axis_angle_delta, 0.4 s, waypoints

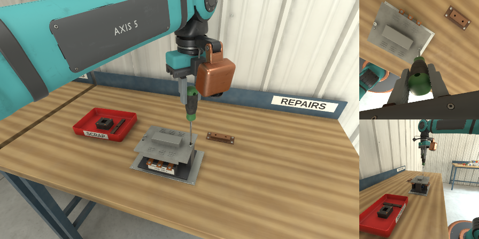R 567 -166 269, 1 0 -100, 72 -69 1, 31. Base. Camera 146 -290 515, 76 28 -59, 34 -94 -2

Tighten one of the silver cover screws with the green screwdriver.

position: 0.2 -0.1 0.6; rotation: 0.02 0.01 -1.00 19.5; gripper: 0.0
base: 0.0 0.0 0.0
